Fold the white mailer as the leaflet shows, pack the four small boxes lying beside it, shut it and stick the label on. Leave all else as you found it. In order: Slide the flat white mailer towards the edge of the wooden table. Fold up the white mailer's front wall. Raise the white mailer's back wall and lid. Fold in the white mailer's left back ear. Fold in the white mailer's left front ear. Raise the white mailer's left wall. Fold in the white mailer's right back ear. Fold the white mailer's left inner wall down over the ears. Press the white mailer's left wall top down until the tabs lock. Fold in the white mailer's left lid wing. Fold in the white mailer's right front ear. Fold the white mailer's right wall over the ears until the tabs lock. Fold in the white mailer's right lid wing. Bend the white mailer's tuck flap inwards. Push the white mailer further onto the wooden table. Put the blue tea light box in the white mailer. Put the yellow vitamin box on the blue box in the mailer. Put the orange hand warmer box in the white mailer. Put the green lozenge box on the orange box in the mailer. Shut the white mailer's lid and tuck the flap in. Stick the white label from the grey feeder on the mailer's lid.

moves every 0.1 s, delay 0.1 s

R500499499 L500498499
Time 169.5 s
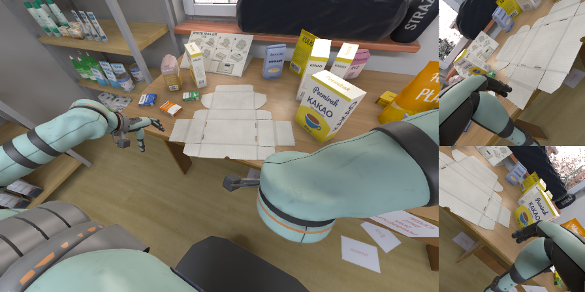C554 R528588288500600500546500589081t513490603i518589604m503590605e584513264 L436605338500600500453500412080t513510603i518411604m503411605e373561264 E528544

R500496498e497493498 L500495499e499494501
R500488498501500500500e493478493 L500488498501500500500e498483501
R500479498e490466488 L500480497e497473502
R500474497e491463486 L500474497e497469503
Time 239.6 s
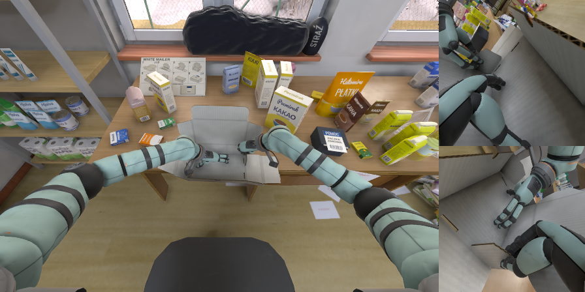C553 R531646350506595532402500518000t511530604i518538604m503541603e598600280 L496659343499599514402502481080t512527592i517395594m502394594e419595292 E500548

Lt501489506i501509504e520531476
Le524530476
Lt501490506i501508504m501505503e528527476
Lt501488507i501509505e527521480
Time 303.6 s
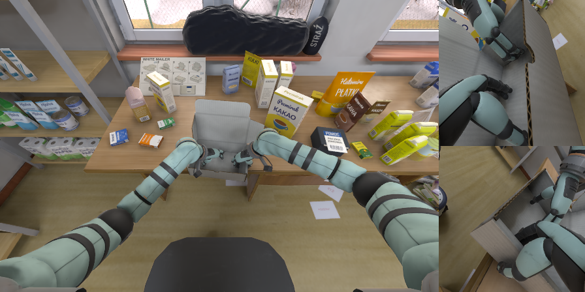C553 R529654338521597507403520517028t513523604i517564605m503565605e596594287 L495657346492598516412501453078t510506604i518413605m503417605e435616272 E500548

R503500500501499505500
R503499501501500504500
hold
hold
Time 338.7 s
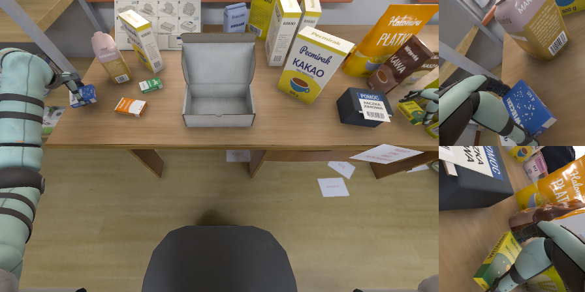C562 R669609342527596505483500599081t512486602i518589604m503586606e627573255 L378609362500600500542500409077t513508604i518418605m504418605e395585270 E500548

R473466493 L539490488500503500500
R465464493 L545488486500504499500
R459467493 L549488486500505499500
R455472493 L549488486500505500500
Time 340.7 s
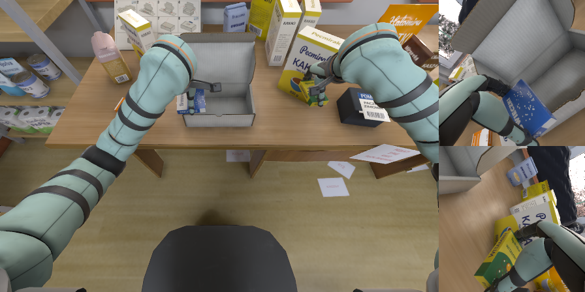C562 R571588343527596504485500599081t512488603i518590604m504587605e617570273 L485589336499600500511501401077t513508604i518419605m504418605e433591287 E500548

L549504510500505499500e523479516
L547507516501505499500e529487510
L544511521501505499500e530487508
L538513524500504499500e526485506
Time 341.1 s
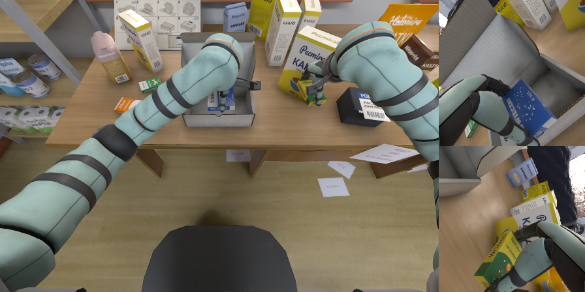C562 R571588343527596504485500599081t512488603i518590604m504587605e616570274 L507592342499600500504500400077t513508604i518419605m504418605e443582294 E500548

L522516525
L507516523501501498500
L499509514
hold
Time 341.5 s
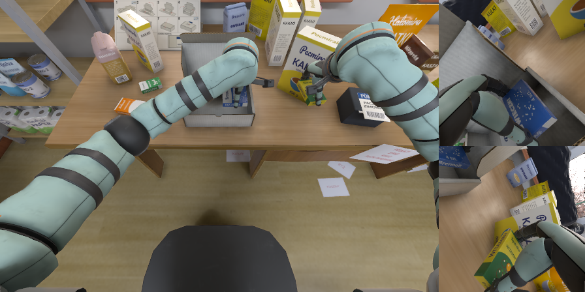C562 R570588343527596504485500599081t512488603i518590604m504587605e616570274 L516600352500600499501499400077t513508604i518419605m504418605e452577296 E500548

hold
L499499499
L499500499
L499507500
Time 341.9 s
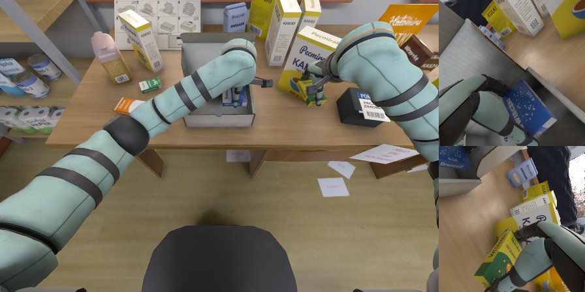C562 R571588343527596504485500599081t512488603i518590604m504587605e616570274 L516600353500600500501500400077t513508604i518419605m504418605e451577296 E500548

L499516500
L499523500
L498527500
L498523499
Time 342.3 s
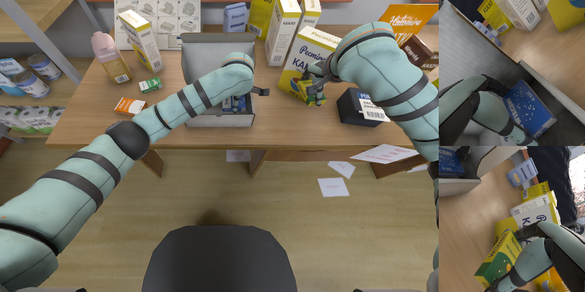C562 R571588343527596504485500599081t512488603i518590604m504587605e616570274 L516609353500600500501500400077t513508604i518419605m504418605e451580295 E500548

L499518499
L499513499
Ri501492503m499496501 L499510499
L499505499
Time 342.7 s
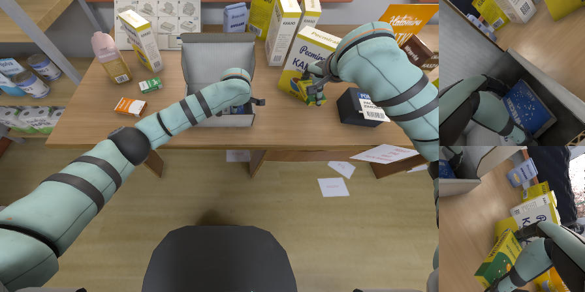C562 R571588343527596504485500599081t512488603i518590604m504587605e616570274 L515617353500600500501500400077t513508604i518419605m504418605e450583293 E500548

hold
hold
Lt500495501i500504500m500503500
Lt500501500i500501500m500501500
Li500499500m500499500
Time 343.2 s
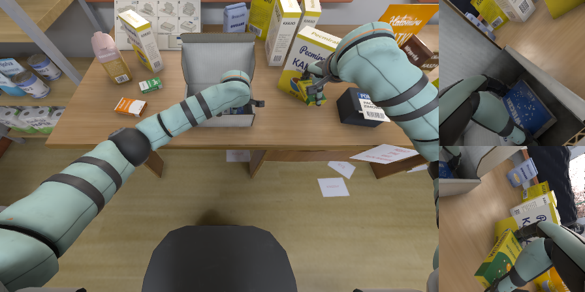C562 R571588343527596504485500599081t512488603i519590604m503587606e616570274 L515618354500600500501500400078t513509604i518419605m504418605e450583293 E500548

Lt500501500i500498500m500498500
Lt500501499i500497500m500497500
Lt500502499i500497500m500497500
Lt500505497i500493498m500492499
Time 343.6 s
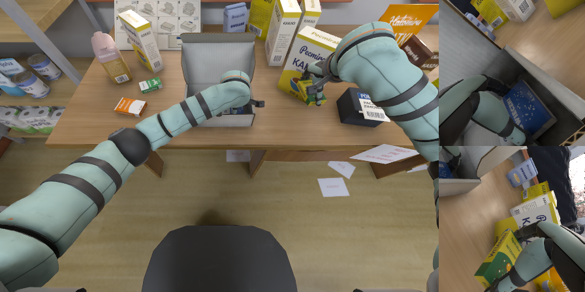C562 R571588343527596504485500599081t512488603i519590604m503587606e616570274 L516619354500600500501500400080t513512603i518416605m504416605e450583293 E500548

Lt500503498i500494498
Lt500501499
Lt500498501
hold
Rt499512503i499493502 Lt500499501
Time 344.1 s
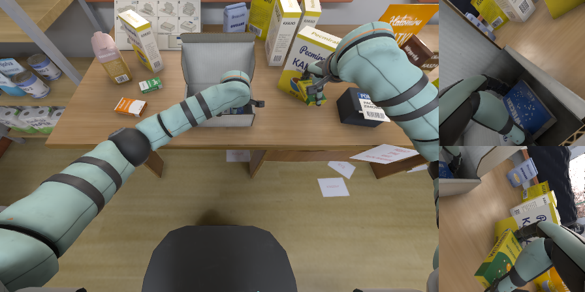C562 R571588343527596504485500599081t512488603i519590604m503587606e616570274 L515619354500600500501500400080t513514601i518409603m504409604e450583293 E500548

L499491498t500499501
L499480498e500491505
L500469497
L499462493
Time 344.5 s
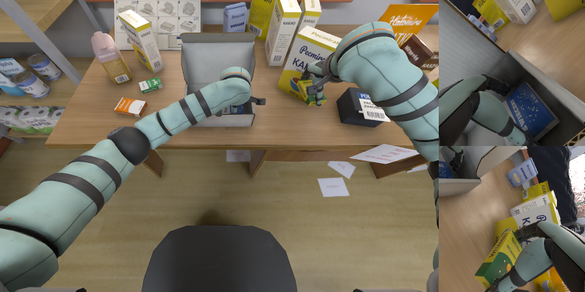C562 R571588343527596504485500599081t512488603i518589604m503588606e616570274 L515615353500600500501500400080t513512603i518409603m504408604e450582294 E500548

L494461486500501500500
L486467479
R491500498 L474475476500502500500t500498501
R478504497500501500500 L461483477500503501500t500494502i500502501m500501500e466509495
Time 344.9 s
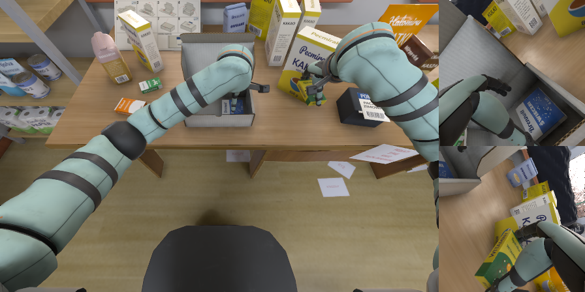C562 R570588343527596504485500599081t512488603i518589604m503588606e616570274 L513599348501600500500500400080t513512603i518409603m504408604e448580295 E500548

R465505495500503500500 L453489480500503501500t500498501i500501501m500501501e459509493
R455505492500503500500 L450491482499503500500t500497501i500501500
R452503488500503500500 L449493484499503500500t500501500i500501501m500502501
R451500486500503500500 L449494486499503501500
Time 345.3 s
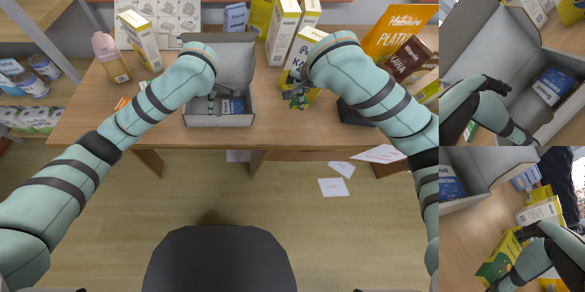C562 R557591341527596503488500599081t512488603i518589604m503588606e608572281 L494593339501600501495501400080t513509604i518410604m504409605e431585291 E500548

R450499486500503500500 L449496490499503501500
R450499488500503500500e460497523 L449501496499503501500
R451499494500503500500e457497521 L450506504499503501500
R451501503500503501500e455498519 L452510513500503500500
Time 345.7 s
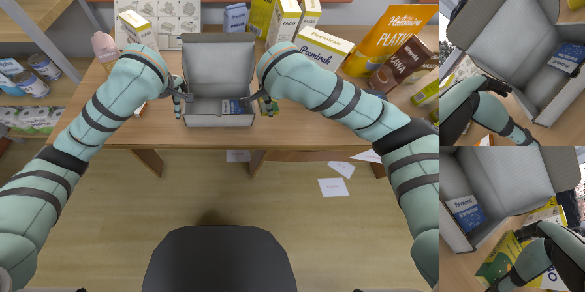C562 R535591336528596502493500600081t512488603i518589604m503588606e593571292 L472593336500600501490501400080t513510603i518411604m504411605e412586283 E500548

R458505517500503501500t501512503m501495500e456502513 L454512519500503500500
R470508531500503501500 L456513522500503500500
R483512534501502501500 L457512521500503501500
R494517529501501501500 L456510520501503501500e490502488
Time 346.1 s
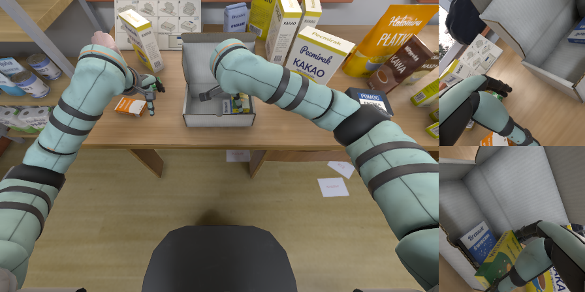C562 R517594344528596500498501600081t512488603i518589604m504587605e574570298 L451598344501600500485500401080t513510603i518411604m504411605e401588273 E500548

R501513519 L455508518501503500500
R503505508 L454508517500503500500
L457506514500503501500
L464505510501502501500
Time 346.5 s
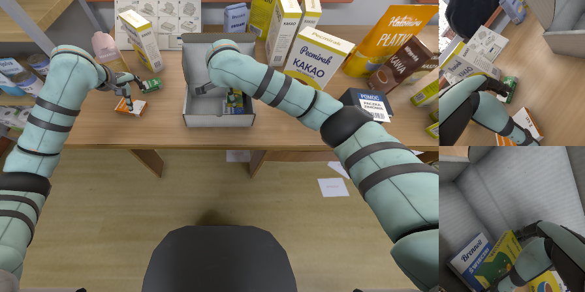C562 R515600352527596500499500600081t512488603i518589604m504587605e570572298 L430603353501600500480500402080t513510603i518411604m504411605e396588269 E500548

L476502506501501501500
L490500502
L499498500
hold
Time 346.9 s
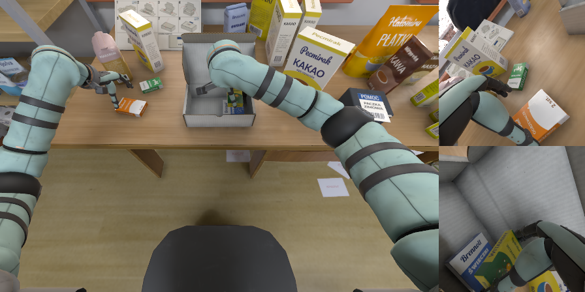C562 R515600353527596500499500600081t512488603i518589604m504587605e571572298 L419605356501600500478500402080t513510603i518411604m504411605e394586267 E500548

hold
hold
Rm499495501
R502498498 L502497498
hold
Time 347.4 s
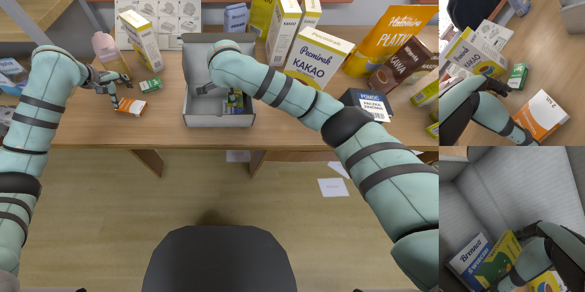C562 R515600353527596500499500600081t512488603i518589604m504587605e570572298 L419605356500600500478500402080t513510603i518411604m504411605e394586267 E500548

hold
hold
R501509500
R501519500
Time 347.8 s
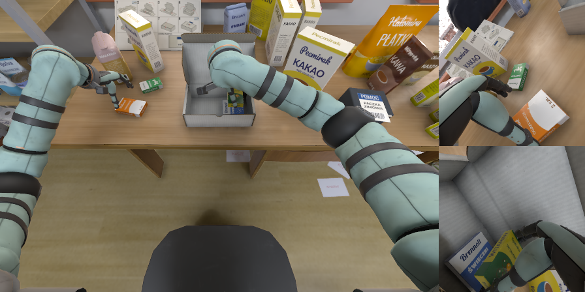C562 R515600353527596500499500600081t512488603i518589604m503587605e571572298 L419605356500600500478500402080t513510603i518411604m504411605e394586267 E500548

R501523500
R501522500
R501518499 L501498499
R501512499
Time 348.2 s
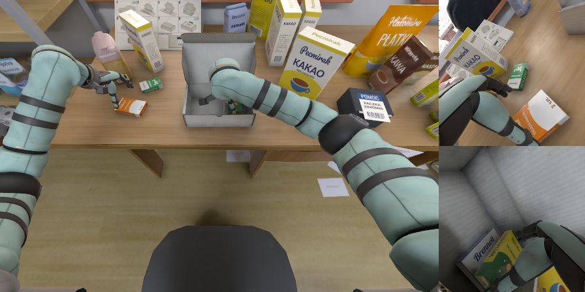C562 R516611353527596500499500600081t512488603i518589604m503587605e571576296 L419605356500600500478500402080t513510603i518411604m504411605e394586267 E500548

R501506499
hold
Rt499511503
hold
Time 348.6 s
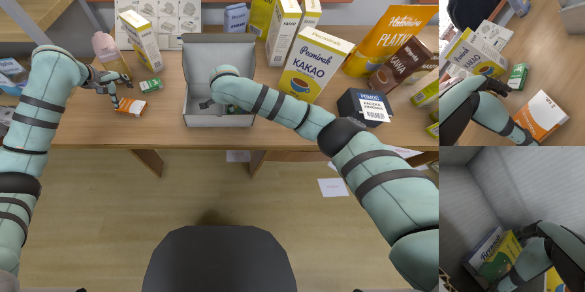C562 R515614353527596500499500600081t512488603i518589604m503587605e571578295 L419605356500600500478500402080t513510603i518411604m504411605e394586267 E500548

Rt499508503i500495502m500496501 L501500499t500497501i500501500m500503500
Rt500503501i500498500m500499500 L501510499i500503501m500504500
Rt501500500i500501500m500501500 L501521499
Rt501500500i500501499m500502500 L501523500t500499500i500503501m500501500
Rt501499500i500502499m500502500 L501521499t499499500m500501500
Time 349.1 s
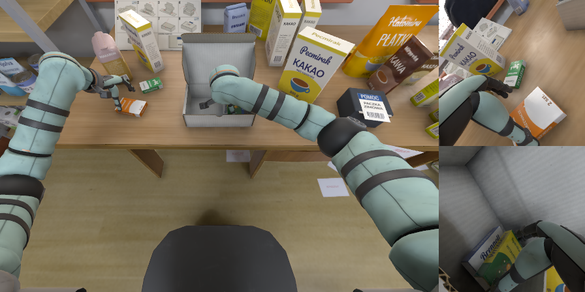C562 R515614353527596500499500600081t512486602i518590604m503588605e571578295 L419610356500600500478500402080t513507604i518413605m504414605e394589266 E500548

R501497498t500499500i500502498m500503499 L501518499i500501500e508511498
R501495498t500496498i500506496m500505497 L501514499t500497500i500502500m500503500
R501487499t500494496i500507495m500507496 L501507499t500494500i500505500m500506500
R501478498t500496497i500505497m500505497 L501501499
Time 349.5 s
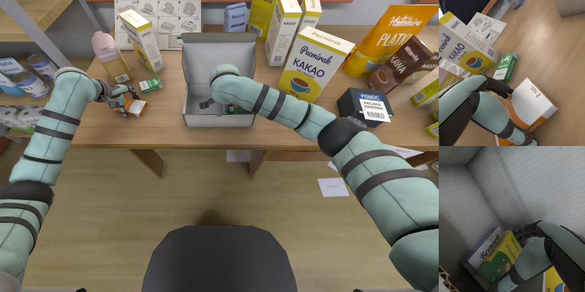C562 R516613353527596500499500600081t512485601i518592602m503591604e571577295 L419619356500600500478500402078t513506604i518416605m504415605e397593264 E500548

R501474495t500499499i500501500 Lt500495500i500504500m500506500
R501472492 Lt500495500i500504500m500506501
R500474488e501490504 Lt500495500i500504500m500506501
R501478487t500501500i500499501 Lt500495500i500504500m500505500
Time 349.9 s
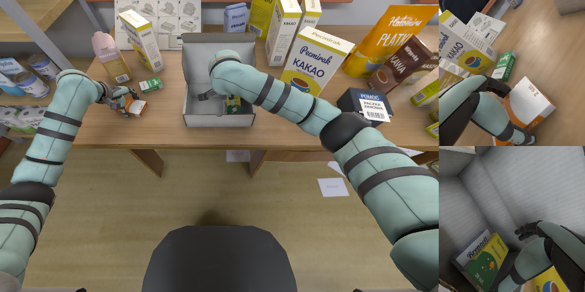C562 R516603351527596500499500600081t513482600i518597600m503596602e571574297 L419620356500600500478500402066t513499604i518421606m504420605e397593264 E500548

R501487492 Lt499500500i500499500m500505500
R501495497 Lm500505500
Lt500495500i500502500m500501500
Lt501490500i500506500m500502500
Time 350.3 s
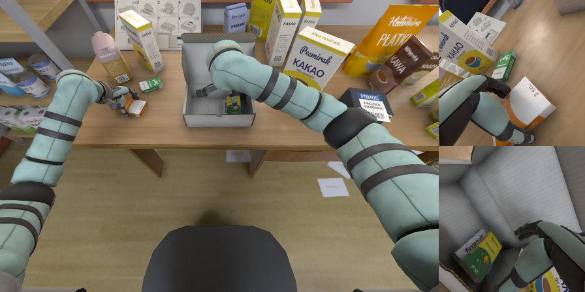C562 R516597348527596500499500600081t512482600i518596600m503596602e572572297 L419620357500600501478501402063t512498604i518422605m504423605e397593264 E500548

R501497497t500503501i500496502m501497502 Lt501486500i500508500m500503500
R502488487500499502500t500505502i500494503m501495503 L500495499
R504478477499499505500 L501489499t501487500i500508500m500505500
R513471470498499508500t500503502m500496502 L505479498
R525469468498498509500m500498501e541478498 L511472497500499500500
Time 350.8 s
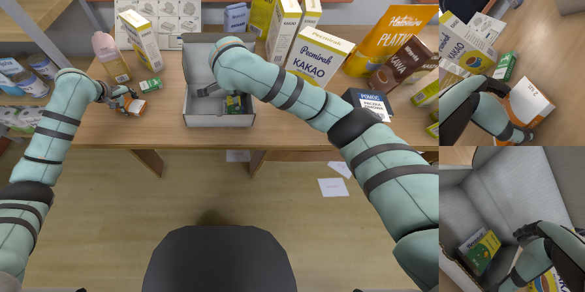C562 R516593343523597500498500600081t512486601i518591603m504592604e575572297 L419618356500600500478500402060t513496604i518423605m504423605e397592264 E500548

R539474476498498509500e551480490 L526470494500498500500
R549480488497498509500t500505501i500496501m500498500e550497480 L540471491500497500500
R553484502497498509500t500501501i500500501m499500500e543509475 L546473488500496500500
R552486513497499509500i500501500e534513475 L547474486500496500500
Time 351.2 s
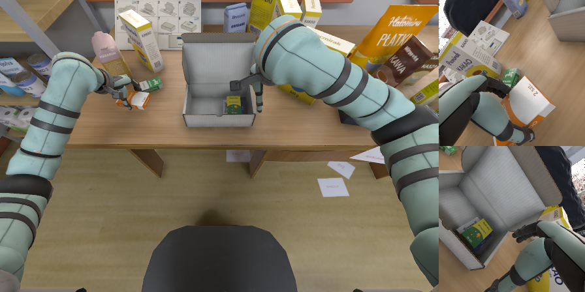C562 R531582334510600498495502600081t512488603i518589604m504590605e595566292 L430607354500600500481500402060t513496604i518424605m504423605e397590268 E500548

R548482521498499509500m500501500e523509481 L546474484500496500500
R543480525499498508500e513504489 L545476482500496499500
R533479525499498507500e505500497 L546479479499496499500
R523481521499499506500 L546481477499496500500
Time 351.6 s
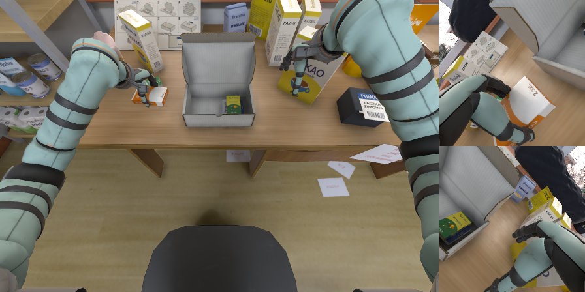C562 R552575342495600495491505599081t512488603i518590604m503590605e606569283 L450596347500600501488501401060t513496604i518424605m504423605e403588276 E500548

R512488511 L546485476500496500500
R503495502 L547490478500496499500
L548498489499496499500e536498519
L548506504499496499500
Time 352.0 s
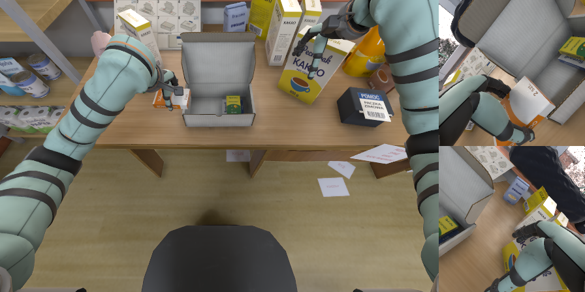C562 R558570348490599493490506599081t512488603i518590604m504590605e607567284 L471590337500600501494501400060t513496604i518424605m504423605e412584285 E500548

L543510520500496499500
L534513532500497500500
R499498499 L519516532500498500500
L505516526
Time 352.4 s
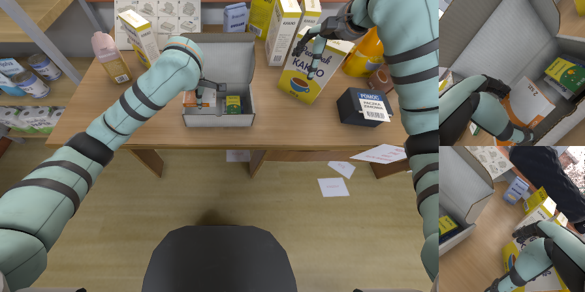C562 R558570348490599494490505599081t512488603i518590604m504590605e606568284 L490595345499600499500499400060t513496604i518424605m504423605e430584292 E500548

L499510514
L498502504
hold
L498498499501500499500
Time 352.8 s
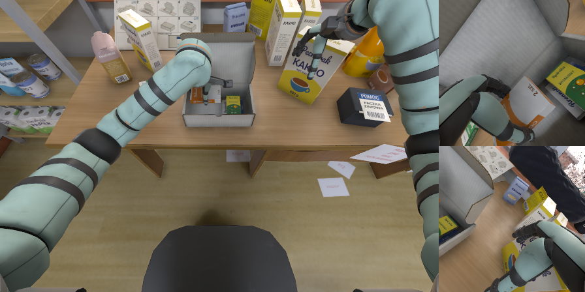C562 R558570348490599494490505599081t512488603i518590604m504590605e607567284 L492600353500600500501500400060t513496604i518424605m504423605e433583292 E500548

hold
hold
hold
hold
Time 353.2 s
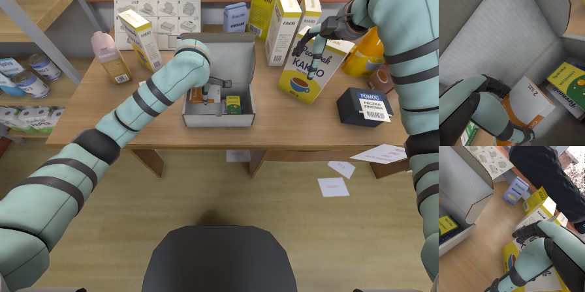C562 R558570348490599494490505599081t512488603i518590604m504590605e607568284 L492600353500600500501500400060t513496604i518424605m504423605e432583292 E500548

R499498499 L499499499
R498498499 L498499499
hold
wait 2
L499507499
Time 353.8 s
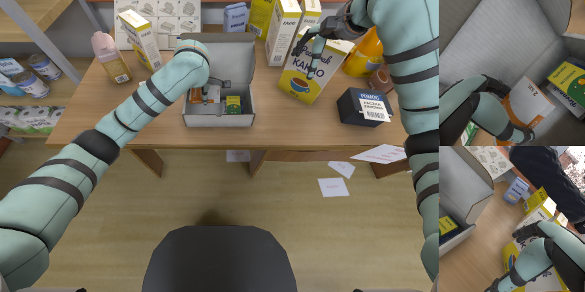C562 R558570348490599494490505599081t512488603i518590604m504590605e606567284 L491600353500600500501500400060t513496604i518424605m504423605e432584292 E500548

L499517499
L499524500
L500527500500500500500
L500524499
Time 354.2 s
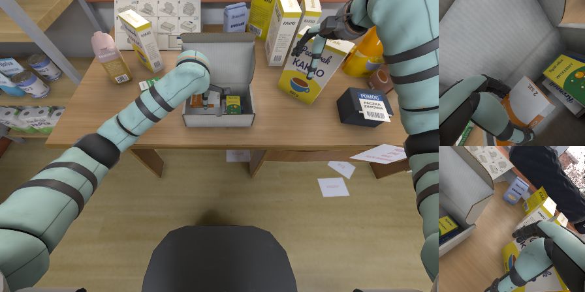C562 R558570348490599494490505599081t512488603i518590604m504590605e606567284 L491608353500600500501500400060t513496604i518424605m504423605e431586290 E500548

L499519499
L499514499
L499510499
L500505499
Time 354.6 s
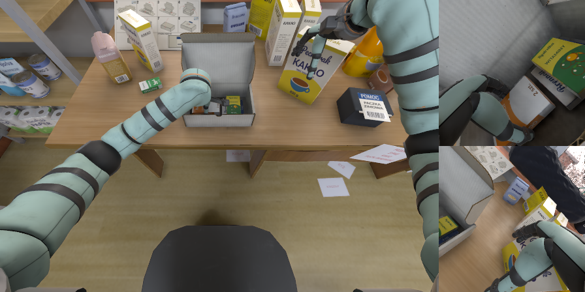C562 R558570348490599494490505599081t512488603i518590604m504590605e606567284 L491617353500600500501500400060t513496604i518424605m504423605e431590288 E500548

L500500499
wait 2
R499498499 Lt500494500i500504500m500502500
Lt500499500i500500501m500500501
Lt500501500i500499500m500499500
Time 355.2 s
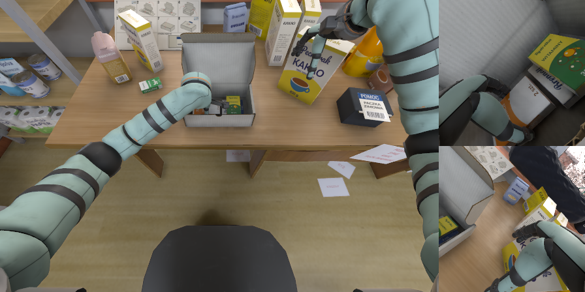C562 R557570348490599494490505599081t512488603i518590604m504590605e606567284 L491619353500600500501500400061t513497604i518423605m504423605e431590287 E500548

Lt500502500i500498500m500498500
Lt500502500i500498500m500498500
Lt500503500i500497500m500497500
Lt500507500i500494500m500492500
Lm500491500
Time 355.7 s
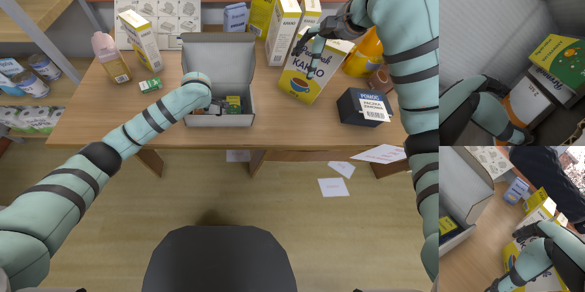C562 R557570348490599494490505599081t512488603i518590604m504590605e606567284 L491619353500600500501500400066t513499604i518420605m504421605e431590287 E500548

Li500497500m500495500
Lm500499500
Lm500502500
Lm500502500
L499491499
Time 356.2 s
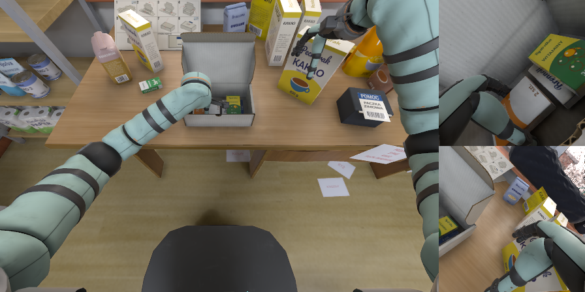C562 R557570348490599494490505599081t512488603i518590604m504590605e606567284 L491619353500600500501500400078t513506604i518415605m504414605e431590287 E500548

L499480499
L500470497e501489508
L500462495e501486509
L497460487500499500500
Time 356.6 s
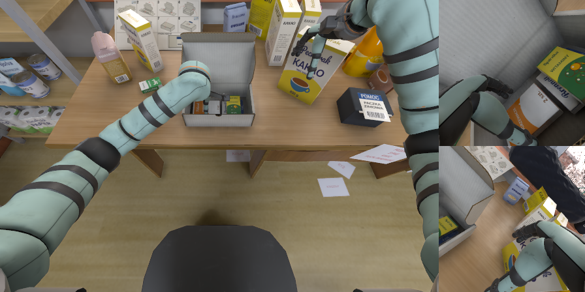C562 R557570348490599494490505599081t512488603i518590604m504590605e606567284 L491610353500600500501500400078t513506604i518416605m504415605e431588289 E500548

L494464474500498500500
L484471467500497500500t500497501i500502501
L471479468499494501500t500493501i499504501m500502500
L461486476499493501500t500498500i500501500m500501500
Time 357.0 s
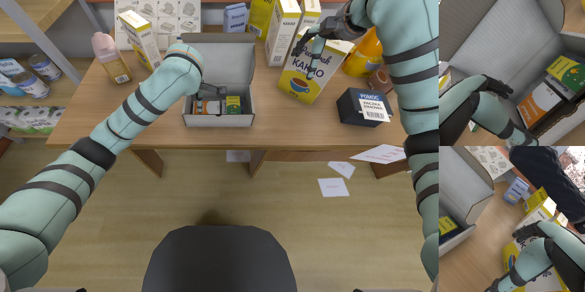C562 R557570348490599494490505599081t512488603i518590604m504590605e606568284 L486596342501600501505501400076t513505605i518416606m504415605e429587289 E500548

L454490490499492500500t500495501i500503500m500502500
L452494505499492500500t500493501i500505500m500503500
L454498517499492501500t500502500i500499500m500501500
L457501526500492501500t500504499
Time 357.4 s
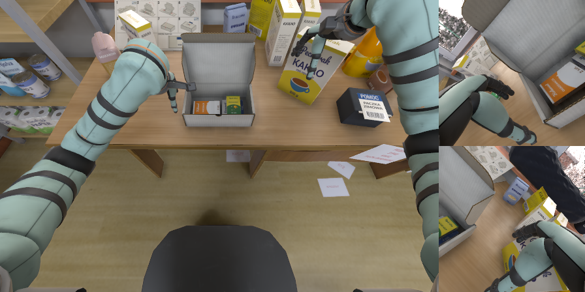C562 R557570349490599494490505599081t512488603i518590604m504590605e606568284 L467592341501600500516500401066t513498606i518421606m504418605e417588285 E500548

L461503531500493500500i500496499
L464505534500493500500t500503499
L466506537501492501500
L469507538501492501500
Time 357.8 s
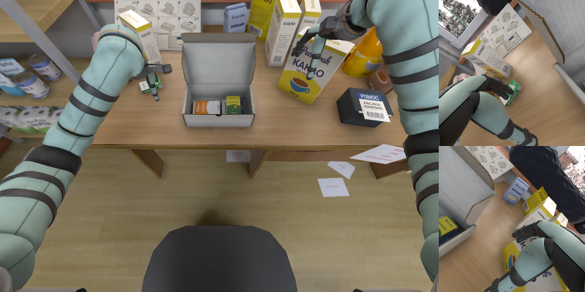C562 R557570349490599494490505599081t512488603i518590604m504590605e606568284 L450595355501600499528499404073t513503605i518417605m504418605e411585283 E500548

L471508539501493500500
L474510541501493500500
L476512542501492500500
L480513538502493501500
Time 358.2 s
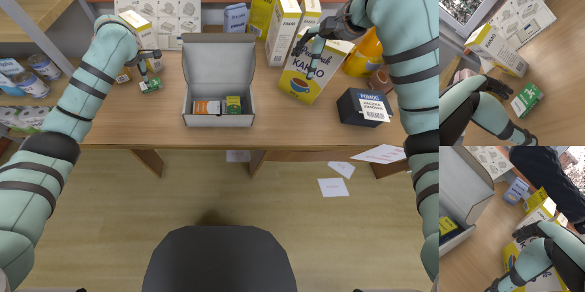C562 R558570348490599494490505599081t512488603i518590604m504590605e607568284 L437599374501600499539498408074t513504605i518417605m504418605e412579288 E500548

L486514532502494501500
L492510521
L498503508
hold
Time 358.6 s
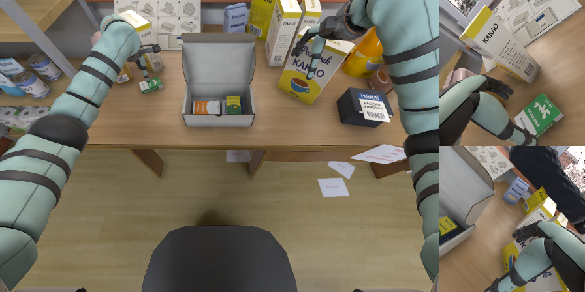C562 R557570348490599494490505599081t512488603i518590604m504590605e606567284 L431605386500600499545499411074t513504605i518417605m504418605e419573294 E500548

L500499498501499500500
hold
hold
L501511500500501500500t500499500i500501500
